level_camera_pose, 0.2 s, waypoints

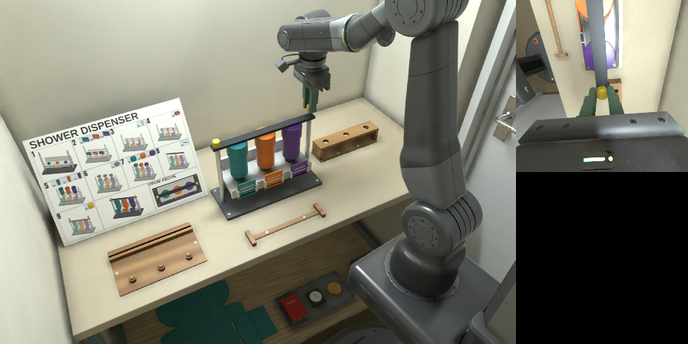R 123 653 991, 0 100 0, -45 0 89, 19. Base. Camera 907, -2 67 74, 100 3 0
R531663498500600500455500589019 B500500500

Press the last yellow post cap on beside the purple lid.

R531664497500600500455500589000
